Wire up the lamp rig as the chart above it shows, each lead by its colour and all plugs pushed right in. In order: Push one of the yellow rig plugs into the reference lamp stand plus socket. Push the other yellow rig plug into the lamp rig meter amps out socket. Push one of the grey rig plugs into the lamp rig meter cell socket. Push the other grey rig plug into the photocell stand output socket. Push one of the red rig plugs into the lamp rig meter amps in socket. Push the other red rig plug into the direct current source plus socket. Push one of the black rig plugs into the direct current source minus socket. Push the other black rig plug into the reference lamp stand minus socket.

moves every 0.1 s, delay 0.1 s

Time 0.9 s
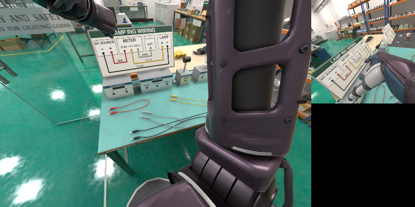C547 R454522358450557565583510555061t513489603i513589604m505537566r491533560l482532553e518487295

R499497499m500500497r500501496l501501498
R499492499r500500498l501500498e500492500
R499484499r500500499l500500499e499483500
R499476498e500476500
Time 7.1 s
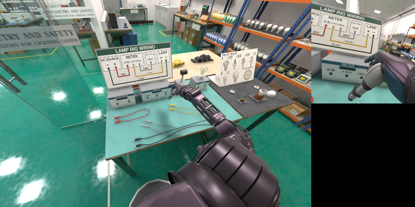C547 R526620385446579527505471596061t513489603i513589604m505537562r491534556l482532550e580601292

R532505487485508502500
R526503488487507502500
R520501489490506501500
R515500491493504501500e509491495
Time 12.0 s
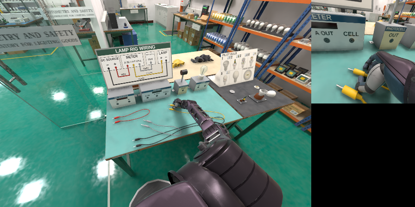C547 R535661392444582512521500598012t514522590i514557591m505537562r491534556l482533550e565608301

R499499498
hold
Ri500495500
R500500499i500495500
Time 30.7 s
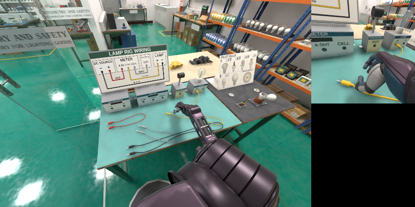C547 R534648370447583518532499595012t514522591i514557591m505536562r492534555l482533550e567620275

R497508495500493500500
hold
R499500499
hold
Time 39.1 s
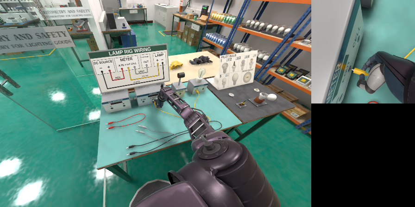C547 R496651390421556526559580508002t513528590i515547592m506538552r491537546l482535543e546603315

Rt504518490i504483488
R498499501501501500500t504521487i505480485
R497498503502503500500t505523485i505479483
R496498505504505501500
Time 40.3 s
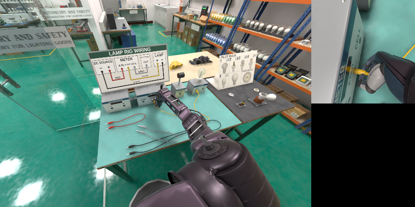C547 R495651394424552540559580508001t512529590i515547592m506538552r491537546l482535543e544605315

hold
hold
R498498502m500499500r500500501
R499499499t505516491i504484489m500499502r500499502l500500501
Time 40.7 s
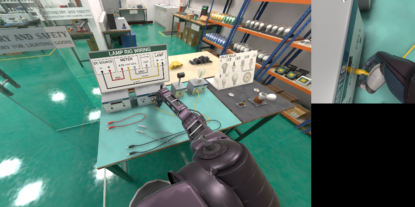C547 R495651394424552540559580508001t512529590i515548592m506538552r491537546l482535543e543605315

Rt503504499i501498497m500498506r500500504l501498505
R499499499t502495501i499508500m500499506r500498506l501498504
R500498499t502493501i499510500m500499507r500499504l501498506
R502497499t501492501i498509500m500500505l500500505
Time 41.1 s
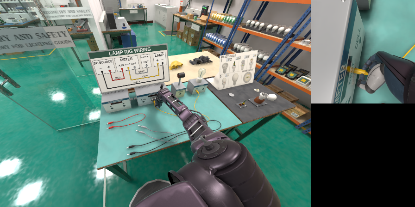C547 R495651394424551540559580509005t514527590i515552591m506536558r491535552l482533547e545605313

R507493494t500496500i499504500r500500502
R513488488l500500503
R522484477t500501499i500499500l500500501
R525482471r500500501l500500499e542497483
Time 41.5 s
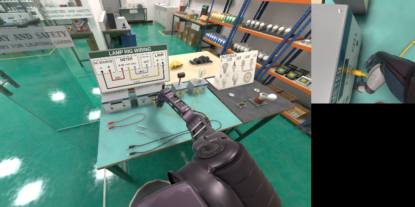C547 R499648391424552540559580508013t514521591i514558592m506536562r491535554l482533551e549605312

R518487477
Rr500499501
hold
hold
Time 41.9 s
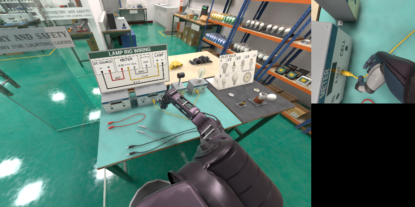C547 R505644384424551540559580509012t514522590i514557592m506536562r491534555l482533550e560605307

R499499499
hold
hold
R498496495500497497500
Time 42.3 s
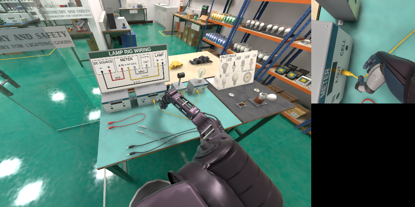C547 R505644384424551540559580508012t514522590i514557592m506536562r491534555l482533550e560605307

R496493490501493494500
R494489485503489491500e510489504
R493489481504487489500e514484506
R493489480504486488500e515481508
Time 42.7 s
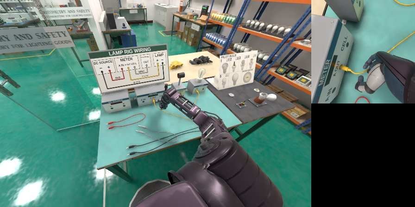C547 R503641380425557534565575517012t514522590i514557592m506536562r491534555l482533550e562603308

R493492479504486489500e513482508
R492494480505485489500e511482507
R492496479506485489500e509484506
R492498479506485489500e506490503
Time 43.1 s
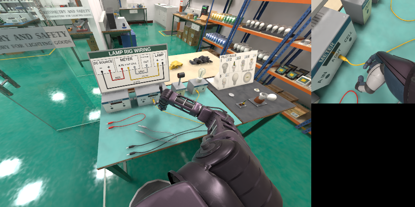C547 R500639372430567524570562534012t514522590i514557592m506536562r491534555l482533550e567596311

R492499479506485490500e504495501
R492500479507486490500
R492501479508486491500
R491502479508485491500
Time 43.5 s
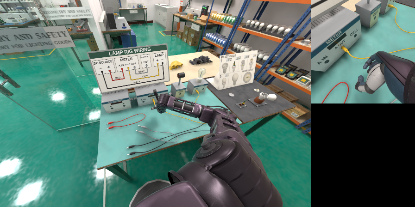C547 R498639363436575517570548553012t514522590i514557592m506536562r491534555l482533550e569593311

R491503479509485492500
R491504479509485492500
R492505478509486493500
R492506478510486493500
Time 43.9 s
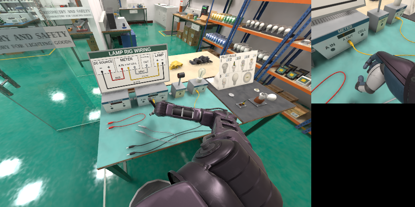C547 R495640355441580514562533572012t514522590i514557592m506536562r491534555l482533550e569594310

R492508479511486494500
R492510479511485494500
R492512479511485494500
R493514479511486495500
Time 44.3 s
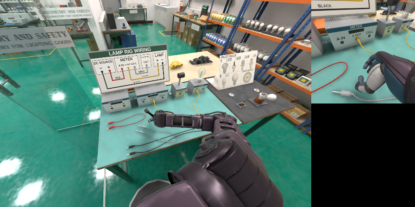C547 R492644347446583515548516586012t514522590i514557592m506536562r491534555l482533550e570597308

R493515479511486496500
R494514482509488497500
R495511487507491498500
R497507493
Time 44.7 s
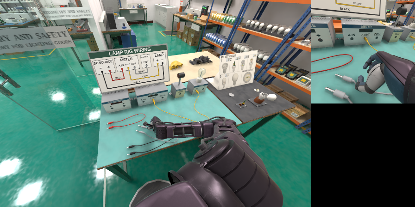C547 R490649340448584516533502594012t514522590i514557592m506536562r491534555l482533550e571600304

hold
hold
hold
R491506503
R483513507500500499500
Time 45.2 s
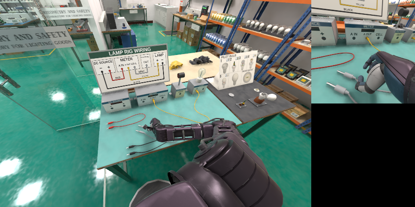C547 R489651339447583517531500595012t514522590i514557592m506536562r491534555l482533550e571601303

R479520508
R482522507500500499500
R489520504
R495514501
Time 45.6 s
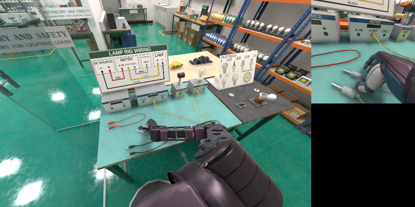C547 R482659342448584517530500595012t514522590i514557592m506536562r491534555l482533550e564607302

hold
R499502499
hold
hold
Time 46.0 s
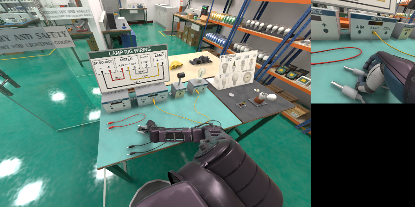C547 R482661342448584517531500595012t514522590i514557591m506536562r491534555l482533550e562609301

hold
hold
R500499499t500504500i501495500
R500499498
Ri500495500
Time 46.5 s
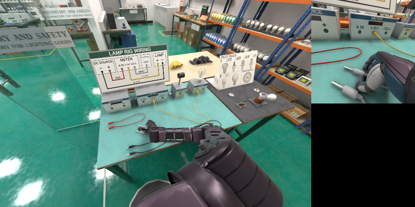C547 R482661342448584517531500595009t514524590i515555592m506536562r491534555l482533550e562609301

R499500499t500502500i500495500
Rt500502500i500495500
Ri501495500
Rt500501499i500497498
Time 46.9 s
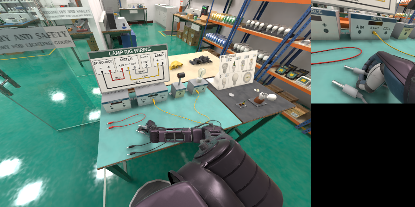C547 R482661342448584517531500595004t514527590i515549592m506536562r491534555l482533550e562609301

R499499499t501510495i502490493m500500498r500500498l501500498
R499496499t503519489i504483487m500500497
R499491499t503521487i504482487r500500497
R500480499t503521487i504481487m500500497l501500498
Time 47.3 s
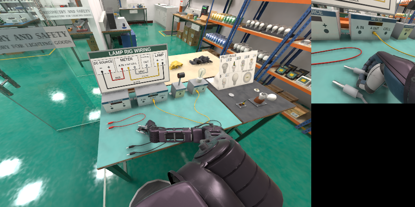C547 R482660342448584517531500595002t515528589i516548590m506536560r492534554l482533549e562609301

R499470499t503521487m500500497r500500498
R498464499r500500498l500500498e504487511
R498465499i504480485m500500497r500500498l500500498e503487512
R499477499
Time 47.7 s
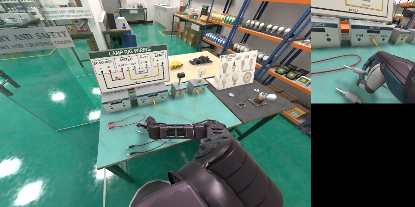C547 R482649342448584517531500595001t515528590i516548591m506536557r492534551l482533546e564606304

R500490499m500500497r500500498l500500498
hold
hold
Rm500501499r500501499l500501499
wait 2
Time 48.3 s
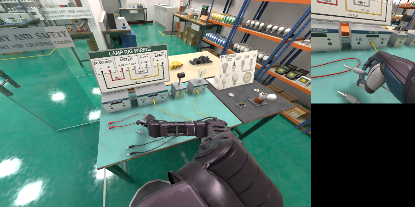C547 R482645342448584517531500595001t515528590i516548592m506537553r492534548l482534544e564604306

R499501500
Rr500501499l500501499
hold
R499499499
hold
Rr499501499
R501498502499502500500
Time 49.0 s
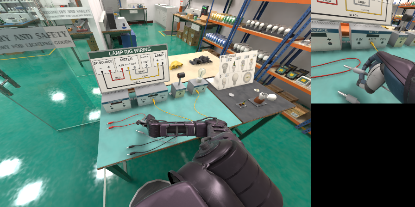C547 R482645342448584517531500595001t515528590i516548592m506537553r492535547l482535543e564604306

R506494508496506500500
R512490515494510501500
R516488520492513502500e505485510
R520489523491515503500e506478515
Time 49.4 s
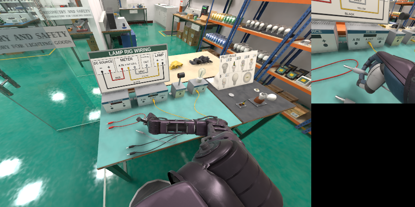C547 R484643345449584517537504593001t515528590i516548592m506537553r491536547l481535543e565602307

R520490524490516504500e507477515
R521493525490516504500e506481511
R521496525490516504500
R521499524491516505500
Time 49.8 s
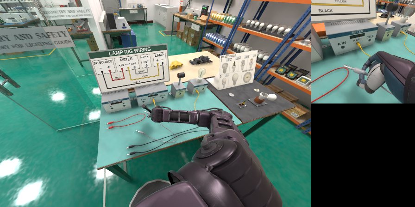C547 R492639354448584516555518581001t515528590i516548592m506537553r491536547l481535543e567594312

R520500524491516505500
R521501524492516506500e505486506
R521502525492516507500e505485506
R522503524492516507500e504489504
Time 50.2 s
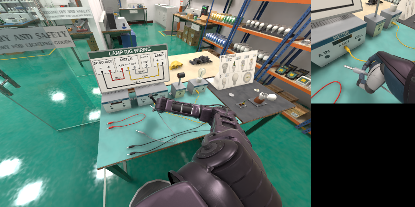C547 R500639364446582517569532565001t515528590i516548592m506537553r491536547l481535543e569591313

R521505524493516507500e502496501
R521507524493516508500
R521509524494516509500
R521512524494516509500
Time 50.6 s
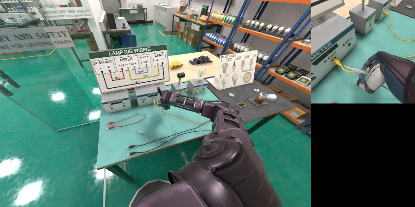C547 R509641374441578522577546544001t515528590i516548592m506537553r491536547l481535543e570588314

R521516524495516509500
R519516521496514508500
R516515516497512506500
R510510510499508504500
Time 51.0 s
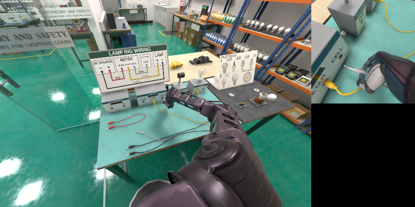C547 R517647384437572529578558524001t515528590i516548592m506537553r491536547l481535543e568590314

hold
R501501500500501500500
R499499499
hold
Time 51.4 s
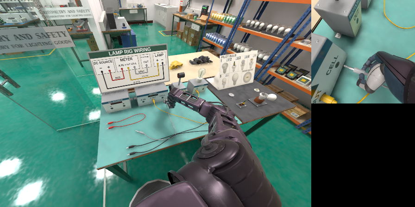C547 R519650387437570532577561518001t515528590i516548592m506537553r491536547l481535543e567591314

R499500500
R496502505500499500500
R493505509499499500500
R493504508
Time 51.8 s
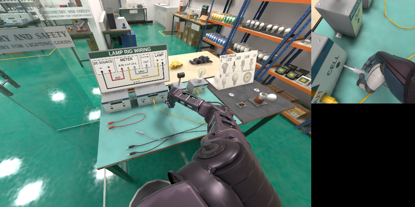C547 R519650388437571531577561518001t515528590i516548592m506537553r491536547l481535543e566591315

hold
hold
hold
hold
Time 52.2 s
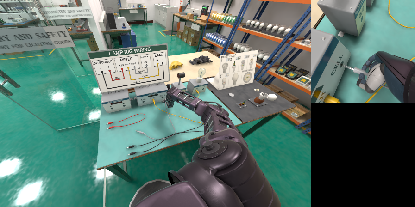C547 R517651390437571531577561518001t515528590i516548592m506537553r491536547l481535543e563593316

hold
hold
R500499499
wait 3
R499499500
R499499502
R499499503
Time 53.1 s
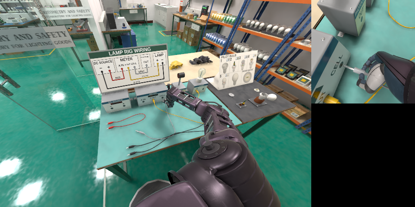C547 R518651390437571531577561518001t515528590i516548592m506537553r491536547l481535543e563593316

R498500503
R497500504
R497499505t504521486
R497499507
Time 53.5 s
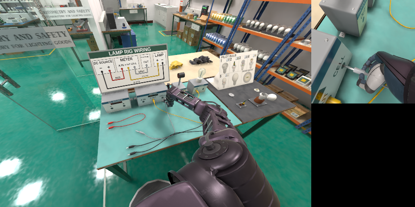C547 R517651392437571531577561518001t515528590i516548592m506537553r491536547l481535543e561593317

R497499509
R496499511
R496499511
R497499508
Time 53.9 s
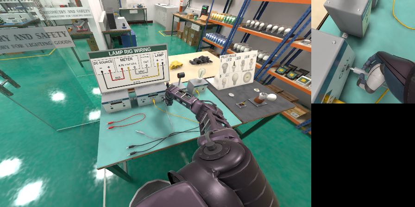C547 R516651395437571531577561518001t514529590i516548592m506537553r491536547l481535543e557593319

hold
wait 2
Rt503511494i502489493
R498499503t501500500i500499500
Rt500498500i500502500
